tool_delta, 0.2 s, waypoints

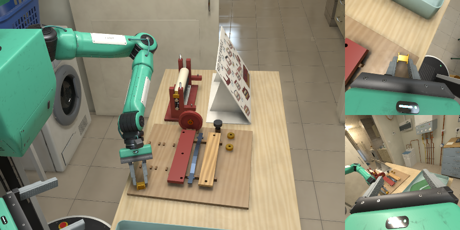R -244 539 458, 78 16 60, 59 11 -80, 110. L -178 947 897, 9 84 -54, -99 0 -16, 29. Base. Camera 984, -4 60 80, 100 7 0

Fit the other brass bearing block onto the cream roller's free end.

R500500500500500500500 L508499487500500500489 B500500500
